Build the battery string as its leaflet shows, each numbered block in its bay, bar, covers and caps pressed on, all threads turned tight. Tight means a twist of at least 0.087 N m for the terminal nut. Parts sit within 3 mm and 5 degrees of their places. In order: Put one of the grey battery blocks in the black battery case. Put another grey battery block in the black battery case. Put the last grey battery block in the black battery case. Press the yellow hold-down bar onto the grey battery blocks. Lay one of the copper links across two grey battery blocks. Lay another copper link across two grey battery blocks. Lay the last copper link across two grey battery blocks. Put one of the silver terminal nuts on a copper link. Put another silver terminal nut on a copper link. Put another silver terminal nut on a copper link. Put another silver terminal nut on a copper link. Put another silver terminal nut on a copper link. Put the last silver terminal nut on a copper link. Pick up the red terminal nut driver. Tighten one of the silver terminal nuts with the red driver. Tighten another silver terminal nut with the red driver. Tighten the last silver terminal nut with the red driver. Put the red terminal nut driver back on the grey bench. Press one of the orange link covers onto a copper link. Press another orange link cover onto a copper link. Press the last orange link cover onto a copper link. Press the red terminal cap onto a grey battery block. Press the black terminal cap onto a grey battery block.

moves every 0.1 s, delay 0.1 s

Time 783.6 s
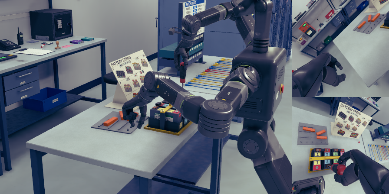C518 R546617729517595474448531579036t515521624i524573625m506573625r490542557l478541551e617551765 L491644609500600500581500441006t516468624i516438626m506457574r490460566l478461559e552606529

R500500498500441501500r500500504l501499505
R501499497500441501500r500499503l500500504
R502500497500440500500m500501500r500500502l501500503e501522513
R502500498500440500500l500500502
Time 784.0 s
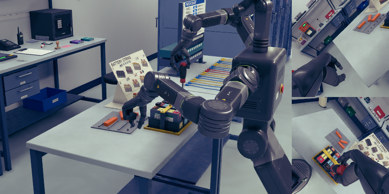C518 R546617728531595496406531512037t515521624i524573625m506573625r490541562l479539556e620561773 L491644609500600500581500441006t516468624i516438626m506457574r490460566l478461559e552606529

R502499498500440500500r500500502l500500502e492518507
R503500498500439500500r500500502l500500502
R504500499500439500500r500500502e485515502
R504500500500440500500e483513500
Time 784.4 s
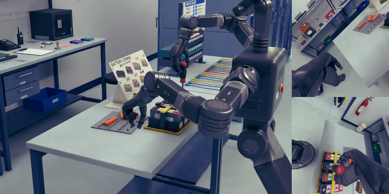C518 R547617728523595522431531435038t515521624i524573625m506574625r490541564l478539559e616569776 L491644609500600500581500441006t516468624i516438626m506457574r490460566l478461559e552606529

R504499500500441500500r500499501e480511498
R505499501500441500500e479509496
R504500502500440500500e479507494
R504500503500440500500e479507493
